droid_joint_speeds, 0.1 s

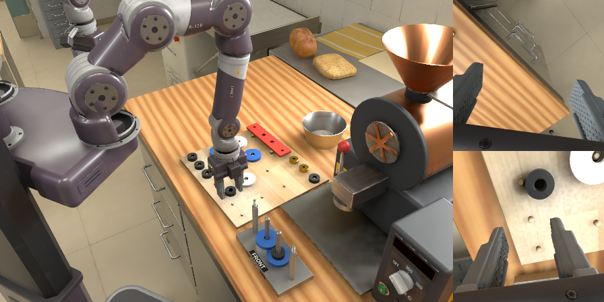R joints 39 51 31 110 4 -12 83, 263 -355 68, -1 -1 -100, 81 -58 -1, 47. L joints -18 3 28 118 0 31 18, 335 100 316, 0 0 -100, 0 100 0, 94. Torso joints 937. Base. Camera -425 -744 847, 68 38 -63, 44 -89 -7

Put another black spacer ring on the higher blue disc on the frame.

[-0.89, 0.06, 0.00, -0.11, -0.03, 0.05, 0.91, 0.50, 0.00, 0.00, 0.00, 0.00, 0.00, 0.00, 0.00, 0.00, 0.000, 0.000, 0.000, 0.00]
